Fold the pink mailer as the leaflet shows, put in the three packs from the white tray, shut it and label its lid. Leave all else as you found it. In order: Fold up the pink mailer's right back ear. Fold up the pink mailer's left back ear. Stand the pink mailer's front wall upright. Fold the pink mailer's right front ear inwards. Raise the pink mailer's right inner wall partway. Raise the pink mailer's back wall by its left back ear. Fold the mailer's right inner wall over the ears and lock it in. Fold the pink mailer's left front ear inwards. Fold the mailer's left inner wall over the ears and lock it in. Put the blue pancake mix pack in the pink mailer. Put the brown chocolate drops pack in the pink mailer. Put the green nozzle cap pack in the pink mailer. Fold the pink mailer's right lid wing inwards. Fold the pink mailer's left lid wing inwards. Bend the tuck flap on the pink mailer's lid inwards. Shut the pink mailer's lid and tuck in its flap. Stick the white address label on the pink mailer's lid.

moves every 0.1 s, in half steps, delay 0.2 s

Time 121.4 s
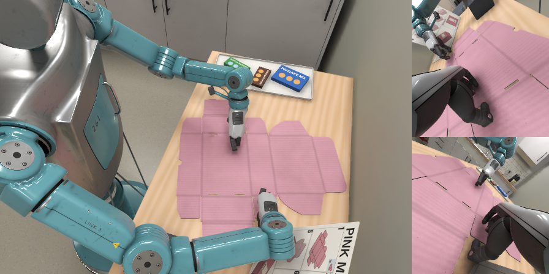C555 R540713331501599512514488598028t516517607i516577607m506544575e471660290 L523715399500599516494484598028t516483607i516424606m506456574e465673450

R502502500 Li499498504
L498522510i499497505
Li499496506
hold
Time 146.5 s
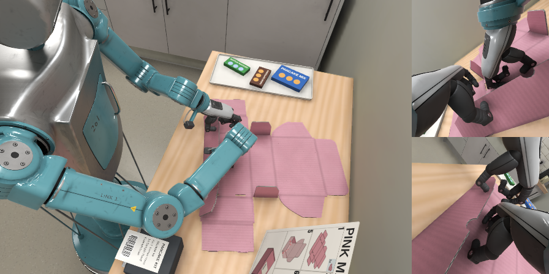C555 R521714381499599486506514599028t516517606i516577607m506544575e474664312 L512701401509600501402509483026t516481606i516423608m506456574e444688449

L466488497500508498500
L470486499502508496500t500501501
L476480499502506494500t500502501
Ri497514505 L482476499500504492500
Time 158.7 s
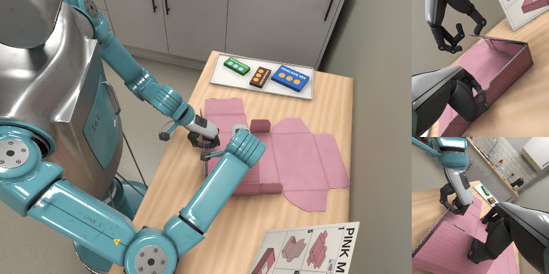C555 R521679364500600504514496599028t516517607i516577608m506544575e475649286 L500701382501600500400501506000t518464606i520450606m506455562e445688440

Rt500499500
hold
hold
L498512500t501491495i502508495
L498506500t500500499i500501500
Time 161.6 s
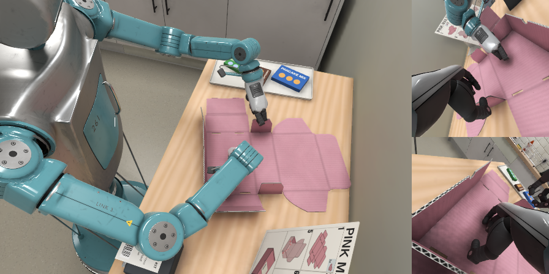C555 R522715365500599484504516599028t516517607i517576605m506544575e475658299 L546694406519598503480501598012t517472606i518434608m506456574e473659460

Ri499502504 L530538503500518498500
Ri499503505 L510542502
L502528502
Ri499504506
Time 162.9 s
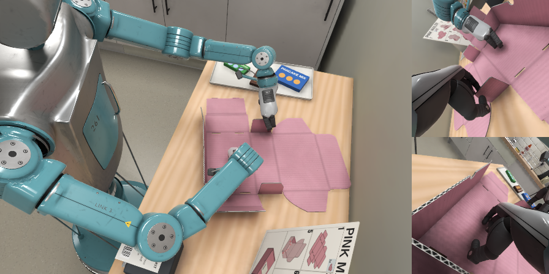C555 R522714365500599486503514599028t516517607i516575607m506544575e475658298 L553702406521598501495500600005t517467606i518439608m506456574e478655451

Ri498509505 Lt500497500i500505500
Lt500497500i500505500
Lt500497500i500505500
Ri498510505 Lt500497500i500504500
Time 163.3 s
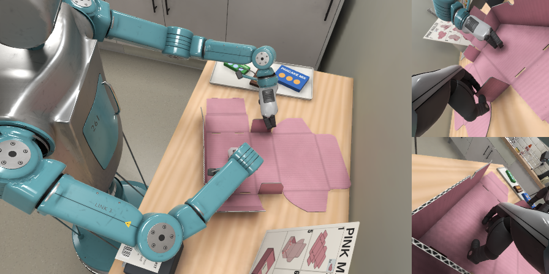C555 R522714365500599486503514599028t516517607i516575607m506544575e475658298 L553702406521598501495500600000t517465606i519445608m506456574e478655451

L498498500t500497500
R498526492492502502500 L488492498500500498500t501499499i501503498
L476486495500500494500t501492494i502509493m500500498
Ri498510506 L466482497500500494500t502486490i503515488m500500497
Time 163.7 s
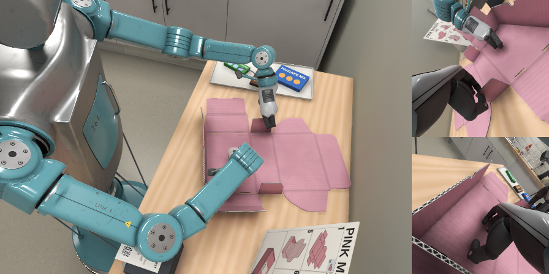C555 R522714365500599486503514599028t516517607i516576607m506544575e475658298 L552701406522598501495500600000t517463607i519448609m506456574e477656453

Ri498511506 L460484497500500494500t502484489i503516488m500500497
L456488498500500494500t502483489i503517488m500500497
L452492498500500494500m500500497
Ri497512505 L452500498498500494500t503483489m500500497
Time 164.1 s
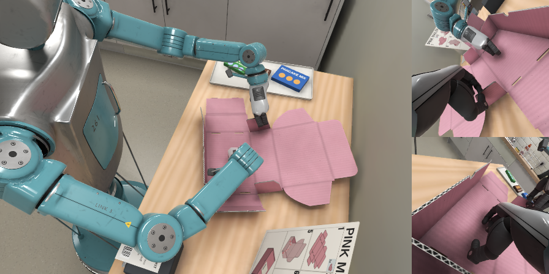C555 R522714365500599486504514599028t516517607i517576607m506544575e475658298 L544697406527596502495500600000t517462606i519449608m506456570e471662461

L452506500500500494500m500500497
L452514500500502494500
L456520498500502496500m500500497
R500526492i497512505 L458526499500500496500
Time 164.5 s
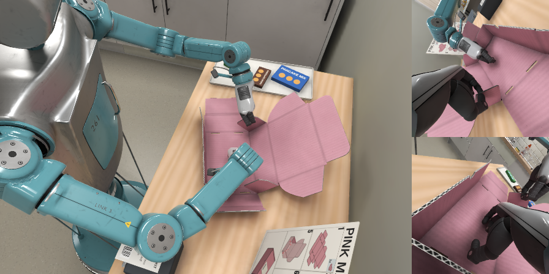C555 R522714365500599486503514599028t516517607i516576607m506544575e475658298 L534697405533594501495500600000t517462606i519449609m507456567e464666468

L464528501502500496500m500500497
Ri496512505 L470530501502500496500
R500512492 L482524501
R502488492494502502500
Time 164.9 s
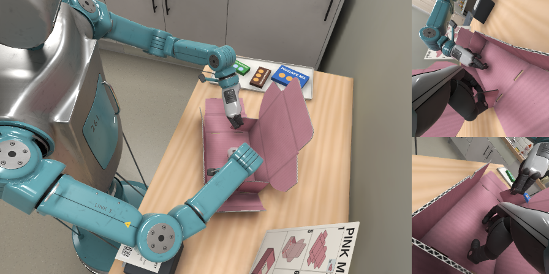C555 R522714365500599486503514599028t516517607i516577607m506544575e475658298 L527701405537593502495500600000t517462606i519449609m507456564e457670472

R504456494500502500500i497511505 L500510502
R506420500508504498500i498507502
R508396500514504498500i501493497e509464472
R508392500516504501500i502490495e509462472
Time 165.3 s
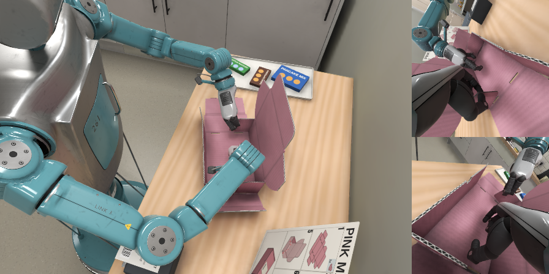C555 R522708364499599486504514599034t516517607i514588613m506544575e475657296 L526702405538593502495500600000t518462606i519449608m507456563e456671473

R508392500518504501500i502491496
R506394502518504499500
R504418500514504498500i500498499
R502462500
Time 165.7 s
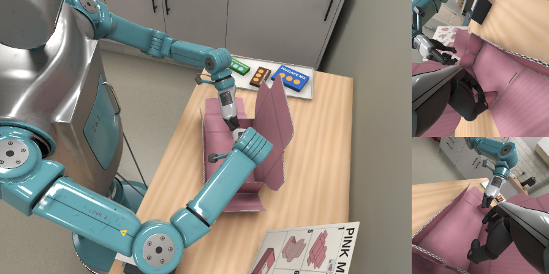C555 R524682365500600500508500600029t516517607i516578608m506544575e477648290 L525702405537593502495500600000t518462606i519449608m507456563e456671473

R502492500
hold
hold
Rt500500501i500501502
Rt501496508i500507510m500501511
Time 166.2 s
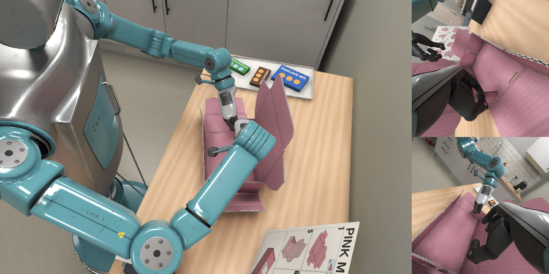C555 R524677365500600503509497600029t516517607i516577607m506544575e478647289 L525702405537593502495500600000t518462606i519449608m507456563e456671473

Rt501487515i502517516m499509531
Rt498477515i503522514m498538547
Rt498477509i504517507m498559538
Rt499485502i504507502m499553518
Rt500494499i503504499m500527502
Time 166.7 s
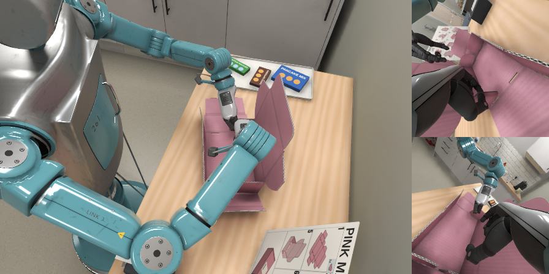C555 R524677365500600503509497600067t516499623i518599625m505564617e478647289 L525702405537593502495500600000t518462606i519449608m507456563e456671473

Rt500497499m500510499
hold
hold
Rm500501500
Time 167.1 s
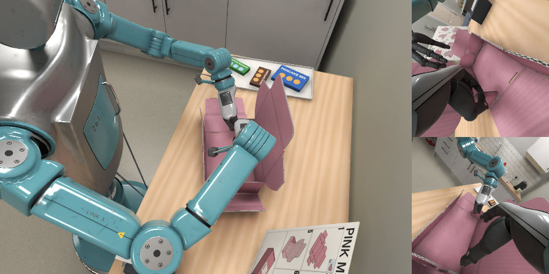C555 R524677365500600503509497600096t516489623i521602625m504605625e478647289 L525702405537593502495500600000t518462606i519449608m507456563e456671473

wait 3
Lt503483490i504517486m500499499
hold
L498514502
L496520502
L496518502
hold
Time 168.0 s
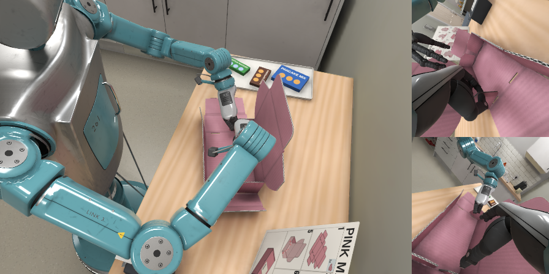C555 R524677365500600503509497600096t515488623i521601626m504606625e478647289 L525702405537593502495500600000t518462606i519449608m507455562e455671473

hold
hold
R502500500
hold
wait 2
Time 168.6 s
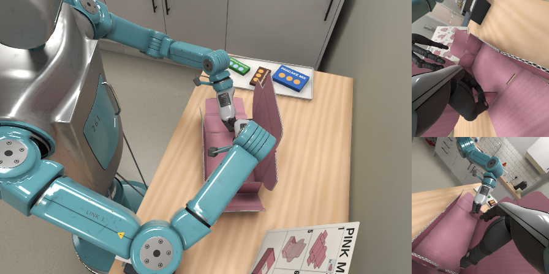C555 R524677365500600503509497600096t515488623i521601626m504606625e478647289 L524703405538593502495500600000t518462606i519449608m507455562e455672473

hold
R502500456500498494500t500507502i500501500m500498500
R501500410500496486500t500512502i500496500m500493500
R500500388503496482500t500516501i500491500m500488500
R498502390503496482500i500490500m500488500
R500500392501496482500t500507499i500491499m500488500
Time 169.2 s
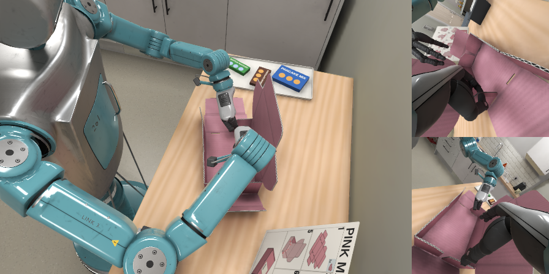C555 R524677353507600504507496600089t516496625i521599626m504601625e471648278 L524703405538593502495500600000t518462606i519449608m507455562e455672473

R500500390501496484500t500507500i500496500m500496500e442486430
R502504390503496484500t500502500i500501500m500499500
R504510392505498482500t500504500i500498500m500499500
R504520394507498482500t499498500i500498500m500497500
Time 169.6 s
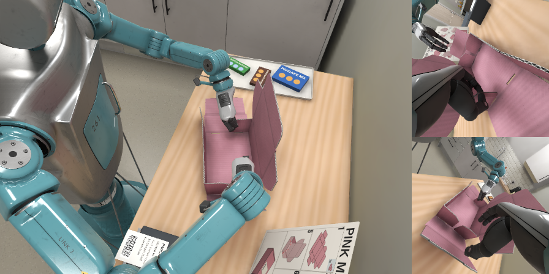C555 R525677330520598506503494600067t516507624i521589626m504590625e459646263 L524703405538593502495500600000t518462606i519449608m507455562e455672473

R504528400511498484500
R505542428518500489500t500498500
R503556464528500493500t500499500
R502560500534500495500
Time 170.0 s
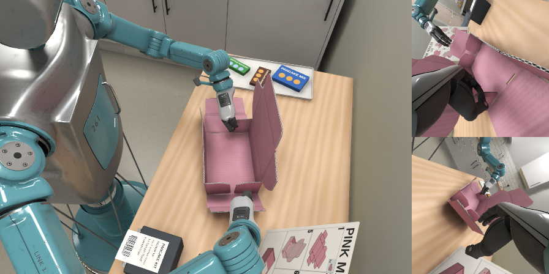C555 R526681308532594513501486599066t515507624i521587626m504588625e446647255 L524703405538593502495500600000t518462606i519449608m507455562e455672473

R501552528534500497500
R500524552528500499500
R498494568522500501500e504520514
R497478574518500501500
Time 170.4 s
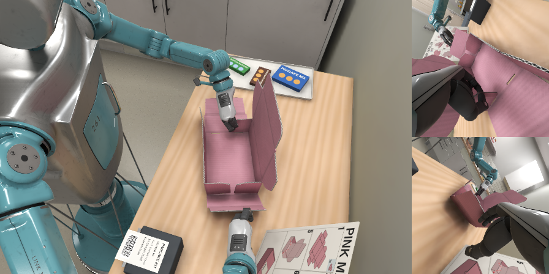C555 R526692311534587535500463593066t515506624i521587626m504587625e444656258 L524703405538593502495500600000t518462606i519449608m507455562e455672473

R499476574516500501500
R499484572516500501500
R499492572516500501500
R498500570514500500500m500501500
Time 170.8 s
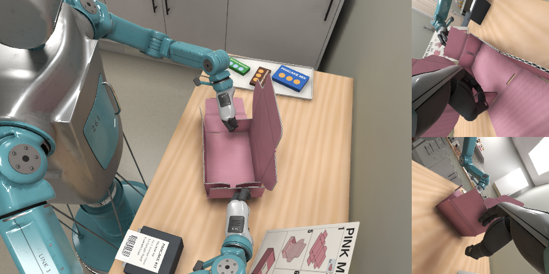C555 R525688326534582546501451587066t515506624i521587626m504587625e445660261 L524703405538593502495500600000t518462606i519449608m507455562e455672473

R498506568510500498500
R500516564e513514522
R500522558496500500500e517508519
R500528552488500500500i500502499e519504519
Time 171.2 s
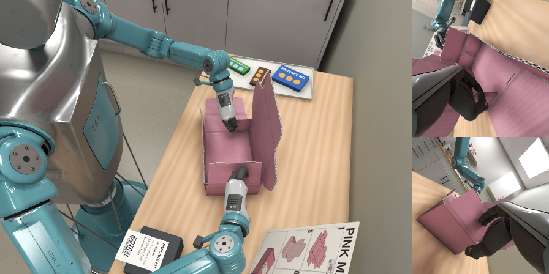C555 R525688341535578553500444583066t515506624i521586626m504588625e447664267 L524703405538593502495500600000t518462606i519449608m507455562e455671473

R498530548486500500500e519504519
R499520530
R500510512i501501500
R502504500
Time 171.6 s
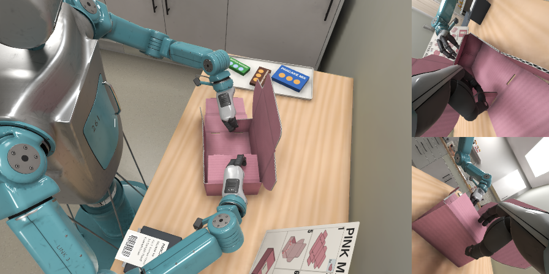C555 R524693351535581547500450586066t515506624i521588625m504588625e451665270 L524703405538593502495500600000t518462606i519449608m507455562e455671473

hold
hold
R502506506482500501500t500505500i500493501m500495500
R502510512468500501500
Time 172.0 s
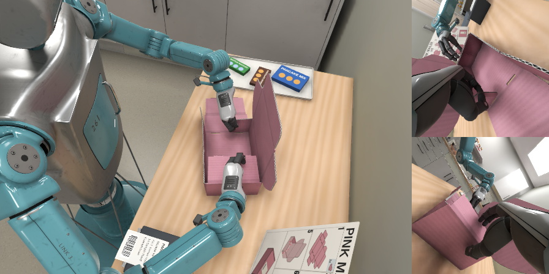C555 R525694352535581547500450586067t515506624i521588625m504588625e451665270 L524703405538593502495500600000t518462606i519449608m507455562e455671473

R504512510462500501500m500495500
R504518506462500501500t500504500i500495500m500495500
R504526502462500501500t500504500m500495500
R504530500464500501500t500504500i500496500m500495500
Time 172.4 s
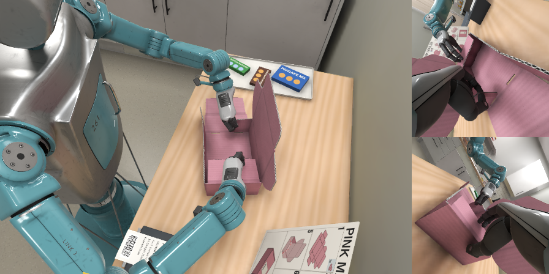C555 R525696353534590526500472596056t515511624i521584626m504582625e457659271 L524703405538593502495500600000t518462606i519449608m507455562e455671473

R504528500470502501500t500504500i500501500m500495500
R504524500474502499500t500504500i500501500m500495500
R504522498478500497500t500504500m500501500
R504520496480500495500t500504500m500501500 Lt502484491i504518485
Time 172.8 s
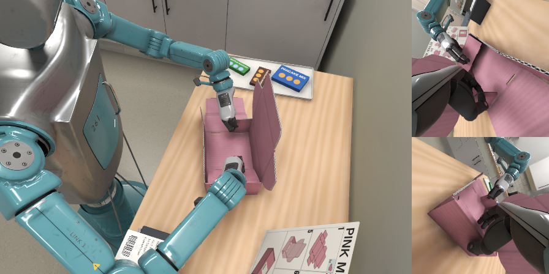C555 R525702352534594505501495600048t515516624i521582626m504576625e463657274 L524703405538593502495500600000t518462606i519449608m507455562e455671473

R502522494484500495500t500504500
R502518496488500496500t500504500
R500518496494500494500t500504500
R500520494498498494500t500504500
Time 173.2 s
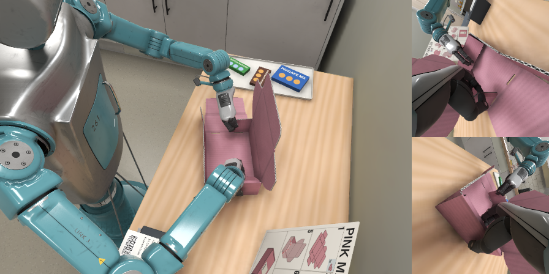C555 R526706351538592494501506600045t515521624i521583626m504578625e464657276 L524703405538593502495500600000t518463606i519449608m507455562e455671473

R504522490t500504500
R506520490504500498500t500504500
R504510492514500500500t500503500
R502502492522500501500t500503500
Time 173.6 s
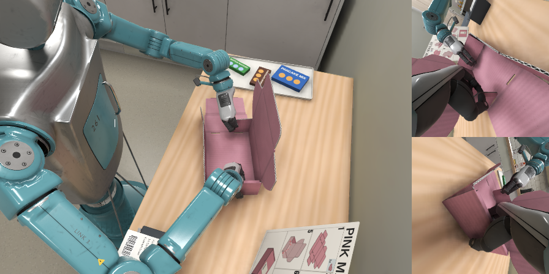C555 R526709350541591495500506600040t516525625i521583626m504578625e462659275 L524703405538593502495500600000t518463606i519449608m507455562e455671473

R502500496516502501500t500503500
Rt499503500m500499500
Rt499503500m500499500
Rt500504500
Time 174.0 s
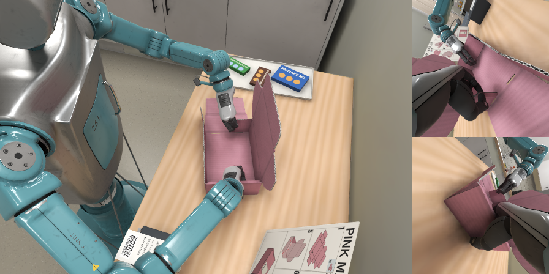C555 R526709349540591504501495600037t516529625i521583626m504579626e460660273 L524703405538593502495500600000t518463606i519449608m507455562e455671473

Rt501510497i500492500m500495499
R502500498506500500500t502521492i500484498m500490498e498496494
R502498498516500499500t503530486i499478496m500487496
R502496498516500499500t503526488
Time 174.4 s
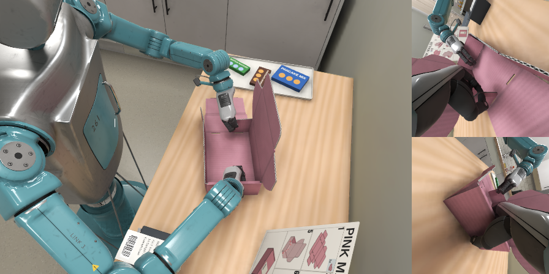C555 R526710349540591505501494600027t516534623i521577625m504576625e459659272 L524703405538593502495500600000t518463606i519449608m507455562e455672473

Rt503525489i499484496m500489497
Rt503522491m500490498
R500498504502498500500t503523490i500486496m500490498
Rt503524490m501491498
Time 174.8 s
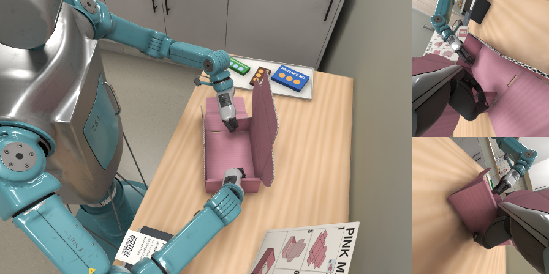C555 R527709348540591511501488599014t516540621i521569624m504570624e458660271 L525703405537593502495500600000t518463606i519449608m507455562e455672473

Rt503524489i500488497m501491498
Rt503525489i500488497m500491497
R500498504506500498500i499488497m500491497
R500498502510500498500t502524489m500491497
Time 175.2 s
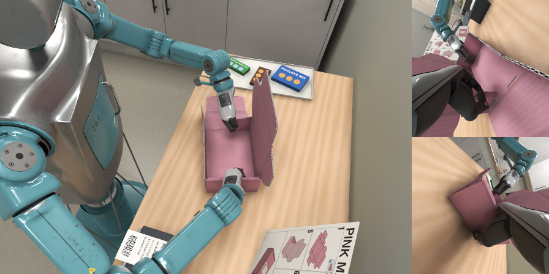C555 R527709349540591511501487599006t516544621i521564623m505565624e458660271 L525703405537593502495500600000t518463606i519449608m507455562e455672473

R500498502510500498500t502524488i499490497
R500496502t503525487m500491497
Rt503525487i500489496
R500496502504498498500
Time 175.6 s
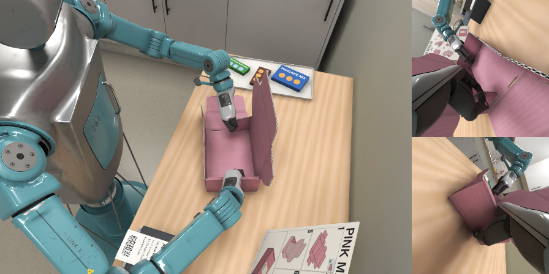C555 R527709349540590515501483599004t516544622i520563624m504564624e457660271 L525703405537593502494500600000t518463606i519449608m507455562e455672473

hold
hold
R502500502494500488500t502522489i500491497
R504502502487500476500t501517492i500495498m500493497
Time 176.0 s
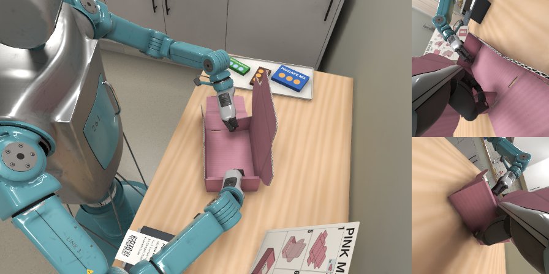C555 R527709348540590516501482598004t516544622i521563624m504564624e456660271 L525703405537593502494500600000t518463606i519449608m507455562e455672473

R506502502485500467500t500513495i500497499m500494498
R506504500483500465500t499510496i499498499m500495498
R506508500481502465500t497508497i499499500m500495498
R504514500481502467500t497506498m500495498
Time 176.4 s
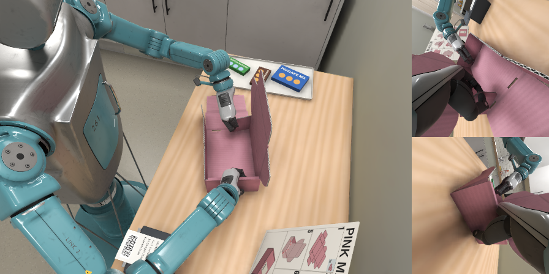C555 R528708348556583508499492600005t518545622i521565624m504565625e455661270 L525703405538593502494500600000t518463606i519449608m507455562e455672473

R502524498487502476500t497505498
R502534496t497506498i500499500m500497499
R500540494t499508497m500498499
R500542494
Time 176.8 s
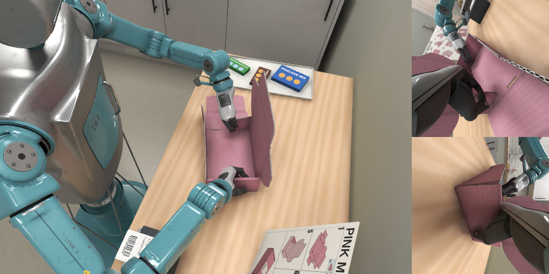C555 R529708349566575501499499600006t517543623i521564624m504564624e453663270 L524704405537593502495500600000t518463606i519449608m507455562e455672473

R500542492t500507498m500499500
R500542492
hold
R500540492
R500532492
R500524492
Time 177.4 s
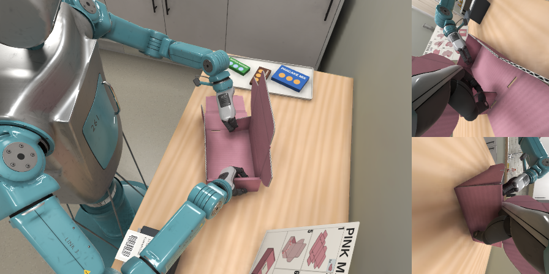C555 R529708349565576501500498600006t516543624i521564624m504564625e454663271 L524704405537593502494500600000t518463606i519449608m507455562e455672473

hold
hold
Rt500508497i500498499m500497499
hold
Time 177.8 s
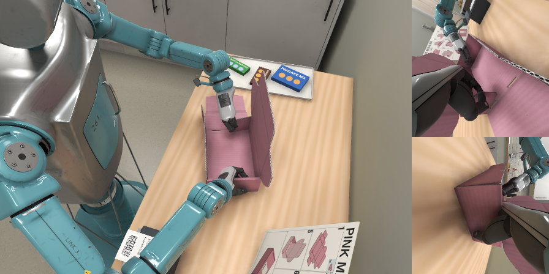C555 R529708349565576501500499600006t516543624i521564624m504564625e453663271 L524704405537593502494500600000t518463606i519449608m507455562e455672473

Ri500498500
Rt501516493i500493498m501495498 Lt500491496i502510493
R500528494t503526487i500486496m501491497 Lt499500500i500501500
Rt503529484i499485494m501490496 Lt500501500i500499500
Ri499485494m500490496 Lt500502500i500498500
R500528492 L502490504504498504500t501502500i500498500
Rt503529485 L498466512510494510500t500503500i499497500
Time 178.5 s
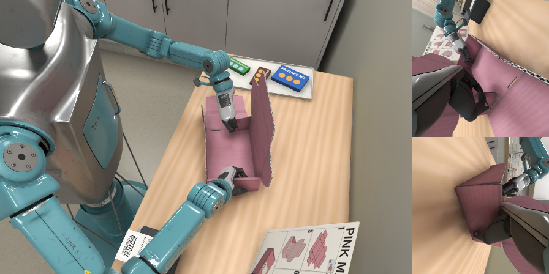C555 R529708349565576501500499600004t516544623i521562624m505563625e453663271 L524704405537593502495500600000t518464606i519448608m507455562e455672473

L493450516513492514500t499508500i498489500m500501504
L491446520517490517500t498513500i498484499m500502507
L485452531517490517500t498516501i498482499m500501509
L476466553515492515500t498514502i498486499
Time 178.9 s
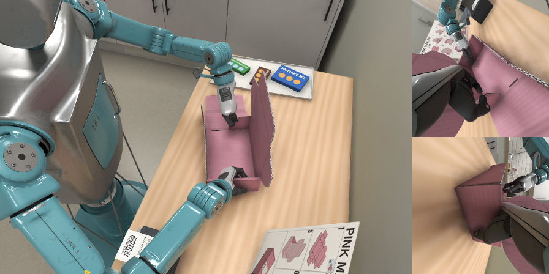C555 R529708349565576501500499600003t516544623i521563624m504563625e453663270 L522695409528595512490490599010t518472606i518438608m507456566e460667473

L469478571513492514500t499507501m500500505
L467482577511492514500t499501499
L455488572512492512500
L436496562510494508500t500499499
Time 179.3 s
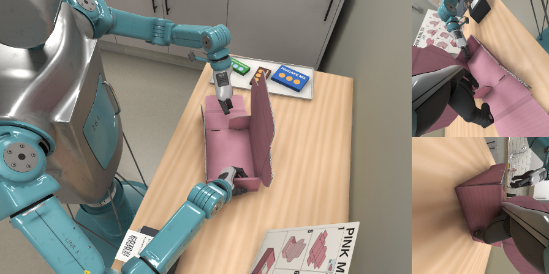C555 R529708349565576501500499600003t516544623i521563624m504563625e453663270 L516689423518596523485479597029t516484607i516424607m507457573e459661481

L418504549
L405510537
L409526527
L427546519
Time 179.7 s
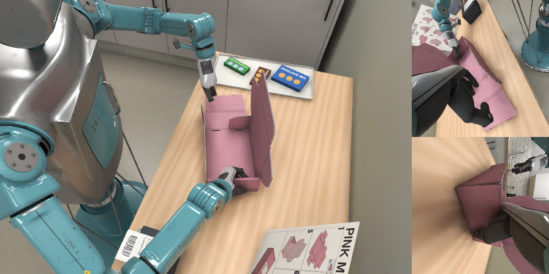C555 R529708349565576501500499600003t516545623i521563624m504563625e453663270 L499689434514595528484475595028t516483607i516424607m507457574e446659493

L456568512
L484582507
L512578502500500502500
L538556501
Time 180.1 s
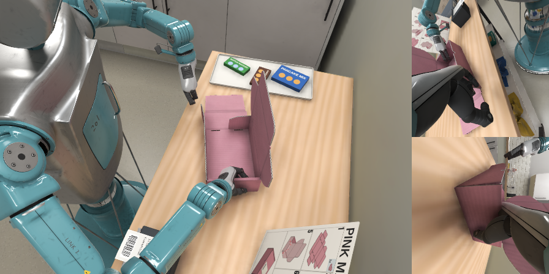C555 R529708349565576501500499600003t516545623i521563624m504563625e453663270 L488702437514595528484475595028t516483607i516424607m507457574e433658499

L558532500
L568514500
L570506494500500504500
L569502482500498508500m499499501
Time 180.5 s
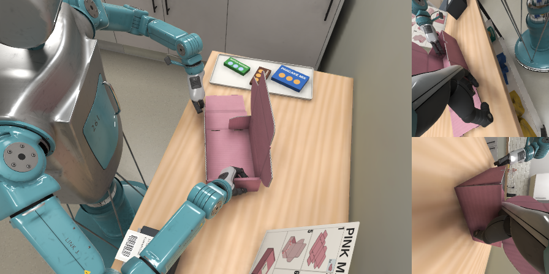C555 R529708349565576501500499600003t516545623i521563624m504563625e453663270 L498710437513595528484475595028t516483607i516424607m507457574e438663494

L559500464500496514500
L546502450497494518500
L530504441497494518500i500499500
L512504438498496514500
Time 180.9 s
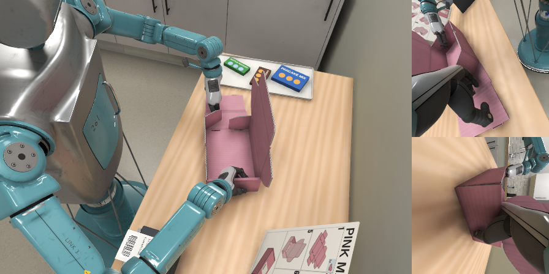C555 R529708349565576501500499600003t516545623i521563624m504563625e453663270 L509710431503596527484474595028t516483607i516424607m506456575e451666483

L494504438500496508500
L478504441500498504500
L470502451
L467502465
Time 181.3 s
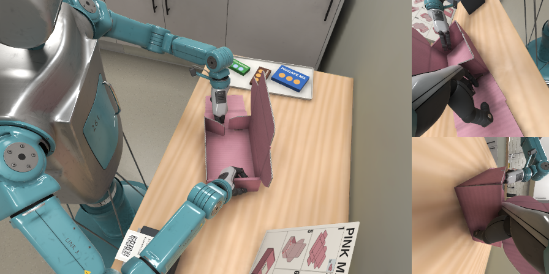C555 R529708349565576501500499600003t516545623i521563624m504563625e453663270 L508711418496597526484474595028t516483607i516423607m506456575e457669474

L475502477
L486502490
hold
hold
